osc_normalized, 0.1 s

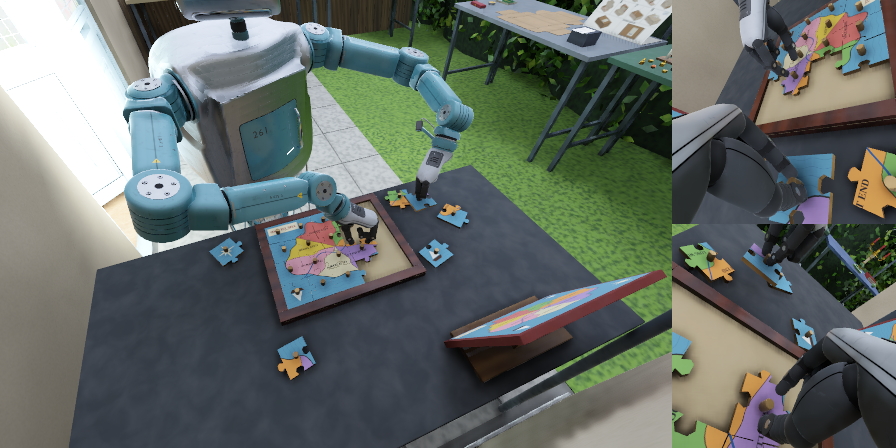R 508 -45 58, 1 -2 -100, 69 73 -1, 15, tips 15 26 125, 15 67 126, 6 44 70. L 545 185 79, 0 1 -100, -22 97 2, 2, tips 15 -33 125, 16 -55 126, 7 -44 68. Base. Camera 796 -450 677, -45 49 -75, 74 67 -1

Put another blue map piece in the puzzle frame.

[-0.100, -0.091, 0.031, -0.003, 0.005, 0.193, 0.66, 0.000, 0.000, 0.000, 0.000, 0.000, 0.000, 0.000, 0.000, 0.000, 0.017, -0.134, 0.001, 0.000, 0.003, 0.205, 1.00, 0.000, 0.000, 0.000, 0.000, 0.000, 0.000, 0.000, 0.000, 0.000, 0.000, 0.000, 0.000]
